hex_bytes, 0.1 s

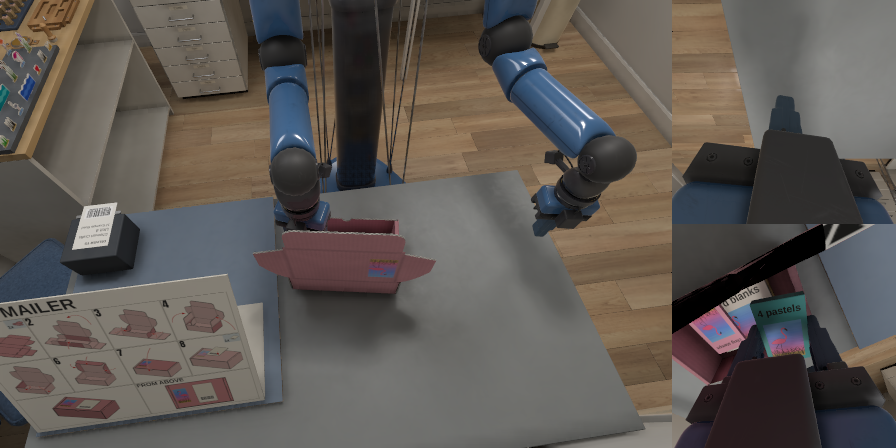R -77 658 350, -1 100 0, -96 -1 27, 54. L 422 671 374, 0 100 0, -100 0 7, 0. Base. Camera 761, -2 86 50, 100 2 0

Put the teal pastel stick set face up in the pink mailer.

80F77F80D7FF808714758800800800800800800FF5800800800
